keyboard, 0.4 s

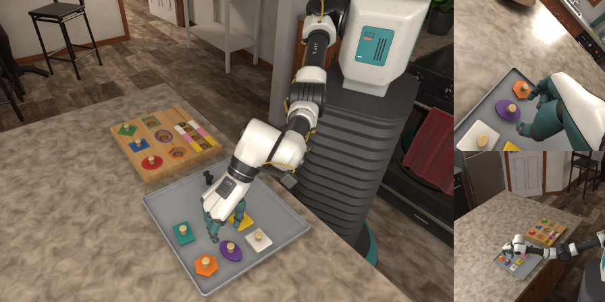R -8 595 434, 0 100 0, -75 1 -66, 28, tips 15 17 125, 15 76 125, 6 44 74, -10 41 66, -22 40 59. Base. Camera 662, -1 64 77, 100 1 0

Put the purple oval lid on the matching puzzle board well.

> d6 f11 s9
